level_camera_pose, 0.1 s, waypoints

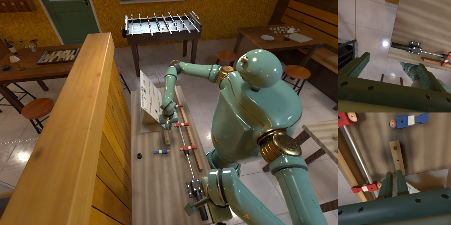R -12 812 606, 0 100 -1, -98 0 -17, 11. L 129 592 117, 0 100 0, -17 0 99, 110. Base. Camera 926, -1 74 68, 100 1 0
R497703401500600499402500483011 L532648279500600500483500599110 B500500500

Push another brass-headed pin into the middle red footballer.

R512703414500600500401500484000
